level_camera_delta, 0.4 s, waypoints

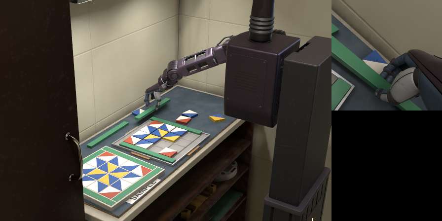R -44 887 1899, 0 100 0, -84 0 55, 17, tips 13 24 104, 20 54 105, 6 54 105, -9 34 51, -18 33 46. Base. Camera 933, 0 43 90, 100 -1 0

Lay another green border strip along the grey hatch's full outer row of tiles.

R458476396492500488486t501512497i499495498m500493497r500501497l500500499 B500500500
